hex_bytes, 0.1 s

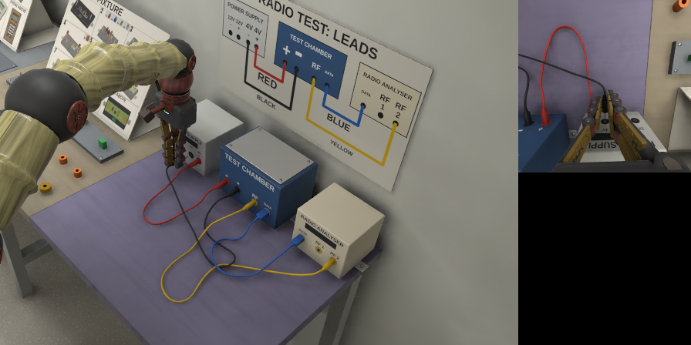R -127 864 1021, -1 100 0, -73 -1 69, 10. Camera 918, 6 66 75, 100 -9 0

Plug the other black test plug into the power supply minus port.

7E1802801800800800FFF
